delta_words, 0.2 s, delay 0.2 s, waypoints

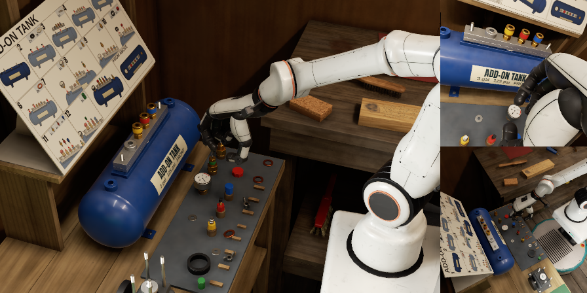R 10 1043 1256, -13 98 -15, -73 1 69, 18, tips 24 39 155, 24 95 156, 9 62 106, -14 57 94, -30 56 84. Base. Camera 1263, 0 63 78, 100 -1 0

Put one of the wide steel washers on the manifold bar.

R left 25 down 5 tipaway 2 cw 6 tipright 2 close 1t500500500i500500501m500500499r500500500l500500499 B500500500
